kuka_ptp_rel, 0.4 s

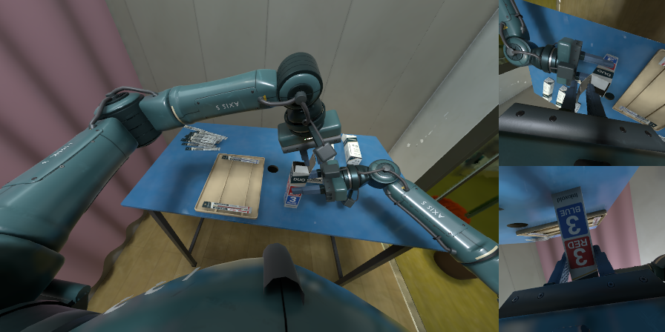R joints 34 45 -41 101 -64 59 113, 439 -79 96, 1 94 -34, -100 1 0, 42. L joints 89 11 -76 100 -101 82 -90, 431 -100 202, 23 -37 -90, 1 93 -37, 18. Torso joints 341. Base. Camera 110 11 473, 71 10 -70, 14 -99 0

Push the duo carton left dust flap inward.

R: PTP_REL {A1 -0.04, A2 0.03, A3 0.04, A4 -0.02, A5 0.06, A6 0.02, A7 -0.07}
R: GRIP(40.5)
L: PTP_REL {A1 -5.23, A2 7.46, A3 2.12, A4 6.71, A5 -3.29, A6 -7.99, A7 0.29}
